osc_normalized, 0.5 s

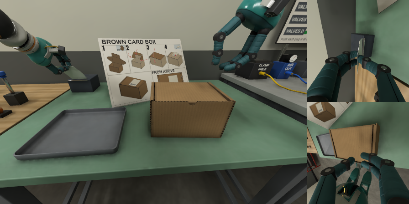R 508 -158 207, -2 44 -90, 3 -90 -44, 14, tips 0 -16 146, 12 14 146, -12 15 146. L 678 410 158, 81 8 -58, -58 -5 -81, 0, tips 0 6 144, 12 -7 145, -12 -5 146. Base. Head 3 29. Camera 199 5 254, 88 4 -48, 5 -100 0

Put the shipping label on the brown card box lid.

[0.000, 0.000, 0.000, 0.000, 0.000, 0.000, 0.78, 0.000, 0.000, 0.000, 0.000, 0.000, 0.000, 0.000, 0.000, 0.000, -0.602, -0.386, 0.236, 0.000, 0.000, 0.000, 1.00, 0.000, 0.000, 0.000, 0.000, 0.000, 0.000, 0.000, 0.000, 0.000, 0.000, 0.000, 0.000, 0.000, 0.000]
